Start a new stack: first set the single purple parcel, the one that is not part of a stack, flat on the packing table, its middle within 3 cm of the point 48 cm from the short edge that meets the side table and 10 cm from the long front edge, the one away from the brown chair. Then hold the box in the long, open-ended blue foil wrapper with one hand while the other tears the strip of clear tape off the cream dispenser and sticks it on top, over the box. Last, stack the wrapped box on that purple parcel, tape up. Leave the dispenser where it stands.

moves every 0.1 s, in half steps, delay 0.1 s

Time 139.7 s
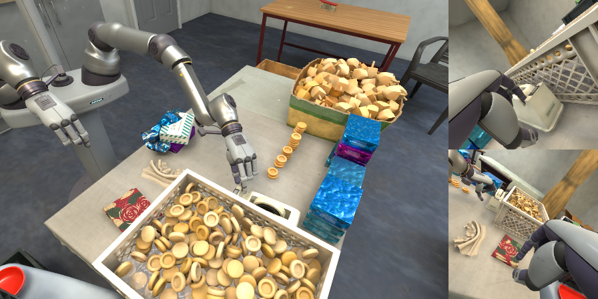C545 R402620374518598493573483434001t517535637i524567638m506537598r489531588 L516647360518587455468549581027t517482637i526415638m505464598r489470588

L480500511
L474500513
L469500517i500504500
L465500519i500506500
L464500521i499507500
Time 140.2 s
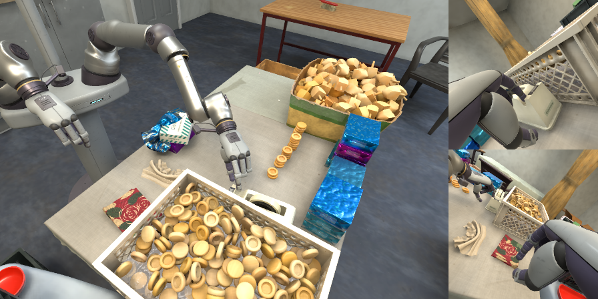C545 R402620374518598493573483434001t517535637i524567638m506537598r489531588 L511647363518587454467549581029t517482637i526411638m506464598r489470588

L465500522i499508499
L462500523
L464502521i499508499
L464502521i499508499
L464502521
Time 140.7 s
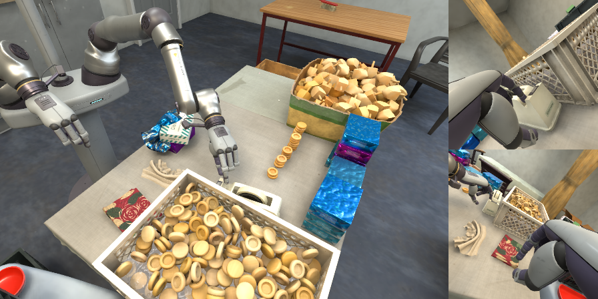C545 R402620374518598493573483434001t517535637i524567638m505537598r489531588 L503646369518587454467549581028t517482637i526413638m505464598r489470588

L465502519i499508499
L468502519
L471502517
L477502513
L482502509i499507499
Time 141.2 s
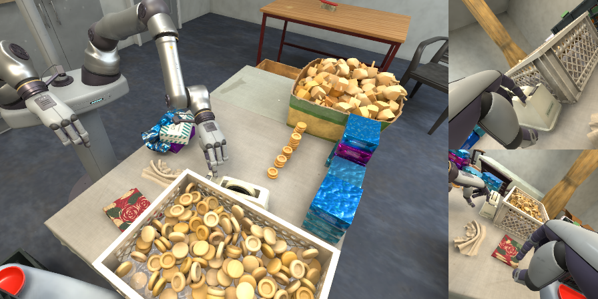C545 R402620374518598493573483434001t517535637i524567638m505537598r489531588 L495646374518587454467549581027t517482637i526415638m505464598r489470588

L488502506
hold
Li499507499
hold
hold
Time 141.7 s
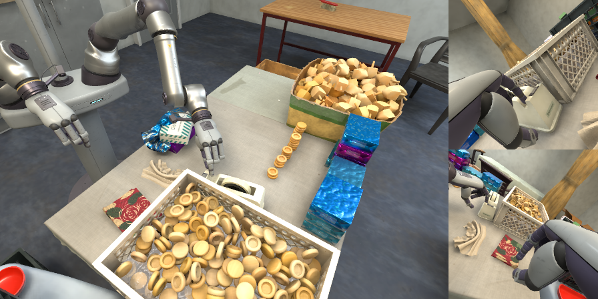C545 R402620374518598493573483434001t517535637i524567638m506537598r489531588 L492646375518587454467549581026t517482637i525416638m505464598r489469588

hold
Li500505500
Li500504500
hold
L499504502i500503500
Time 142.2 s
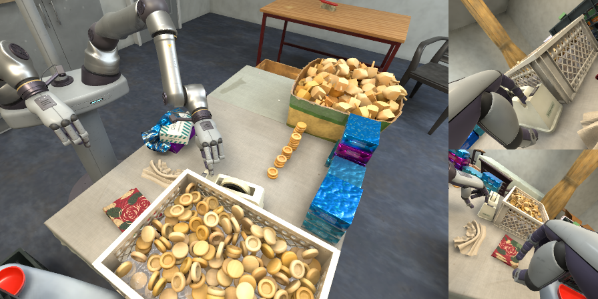C545 R402620374518598493573483434001t517535637i524567638m505537598r489531588 L492646375518587454468549581026t517482637i525417638m505464598r489470588

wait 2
Li500503499
hold
Li500502499
hold
Rt500494500i501506500 L500500500i500502500
Rt500489500i501511500 L503498499
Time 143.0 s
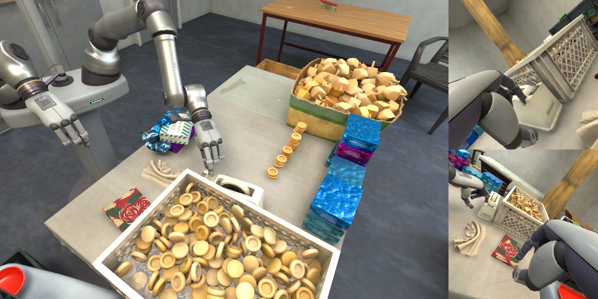C545 R402620374518598493573483434001t517535637i524567638m506537598r489531588 L492647375518587454468549581026t517482637i525416638m506464598r489470588

Rt500484500i502516500 L507496500
Rt500482500i502517500 L509492501
Rt500482500i502518500 L508484503i500499500
Rt500482500i502518500 L505472506i500498500
Rt500482500i502518500 L504466512
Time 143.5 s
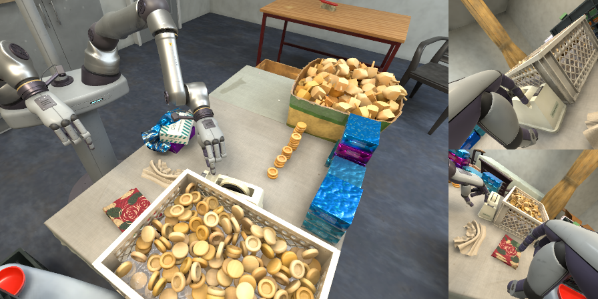C545 R402620374518598493573483434036t517511637i526592638m506537598r489531588 L494644376518587455468549581025t517482637i525417638m506464598r489470588

Rt500483500i501514501 L501462516i500498500
Rt500489500i501510500 L499458526
Rt500494500i501506500 L493454539
L492452550t500505500i501495500
L498456557502498501500t500511500i501490500
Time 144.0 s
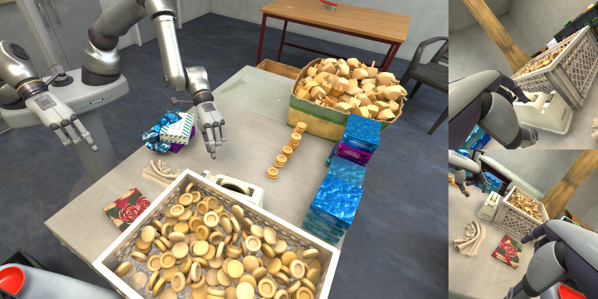C545 R402620374518598493573483434066t516491637i528611638m506537598r489531588 L493633383518587454468549581027t517482637i526415638m506464598r489469588

L509462564t500516500i501485500
L522468571503498502500t500518500i502483500
L532470578505496503500t500514501i501486501
L538470579506496502500t500512500i501491501
L538472579506496502500i500494500
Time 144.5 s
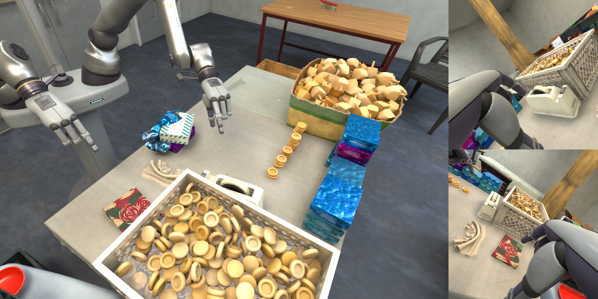C545 R402620374518598493573483434067t516491637i528612638m505537598r489531588 L498623402518589458465546581060t516505637i528393639m506464598r489469588

L537474581505494503500
L537472581505494503500
L537472581505496503500
L537472581505496503500
L536474578506496502500
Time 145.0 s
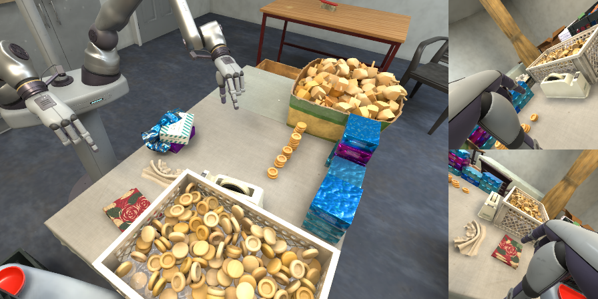C545 R402620374518598493573483434067t516491637i528612638m506537598r489531588 L509616425518591463460541582067t516509636i528389638m506464598r489469588

L533476572506496502500
L526480557503496502500
L517488536502498501500
L509494516
L502500504
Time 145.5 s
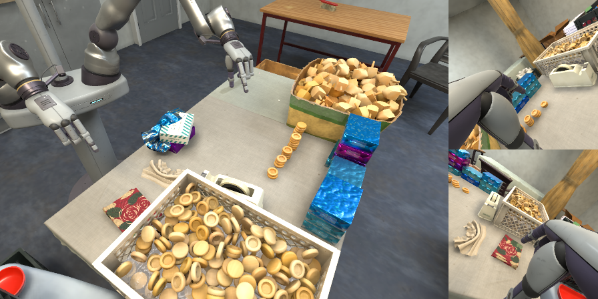C545 R402620374518598493573483434067t516491637i528612638m505537598r489531588 L516611440518593467457537582067t516509636i528389638m506464598r489469588

hold
hold
hold
hold
hold
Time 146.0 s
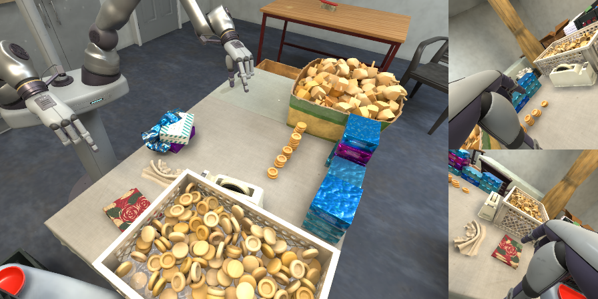C545 R402620374518598493573483434067t516491637i528612638m505537598r489531588 L516611440518593467457538582067t516509636i528389638m506464598r489469588

hold
hold
hold
hold
hold
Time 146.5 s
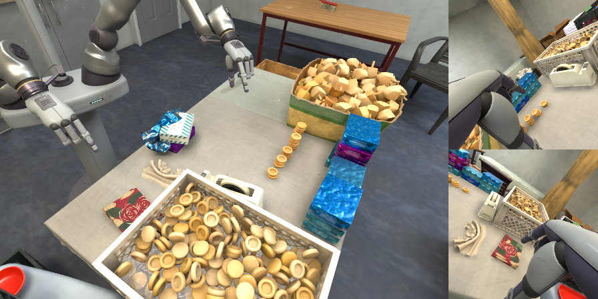C545 R402620374518598493573483434067t516491637i528612638m506537598r489531588 L516611440518593467457538582067t516509636i528389638m506464598r489469588

done
